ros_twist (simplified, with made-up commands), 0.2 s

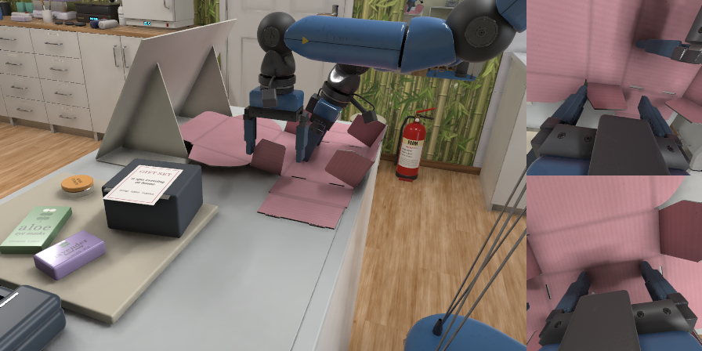R 559 50 19, 35 -1 -94, -3 -100 0, 94. L 600 194 57, -1 0 -100, -100 3 1, 94. Base. Camera 378 936 381, 28 -85 -44, -94 -33 3

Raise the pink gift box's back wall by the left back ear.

right_twist: {linear: {x: 0.000, y: 0.000, z: 0.000}, angular: {x: 0.00, y: 0.00, z: 0.00}}
right_gripper: {position: 0.094}
left_twist: {linear: {x: -0.033, y: -0.002, z: 0.039}, angular: {x: 0.02, y: 0.11, z: 0.00}}
left_gripper: {position: 0.094}
cmd_vel: {linear: {x: 0.000, y: 0.000}, angular: {z: 0.00}}
